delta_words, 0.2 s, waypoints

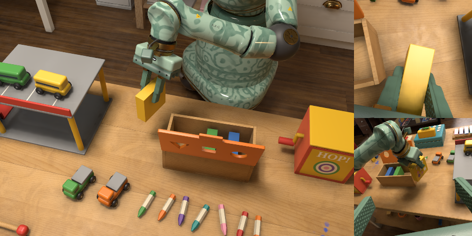R -116 409 928, 17 39 -90, -99 9 -15, 110. L -58 621 598, -22 92 -31, -82 -1 57, 28. Camera 780, 1 77 64, 100 -2 0

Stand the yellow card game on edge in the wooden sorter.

R left 1 tipaway 0 L right 12 up 6 near 14 ccw 9 close 2
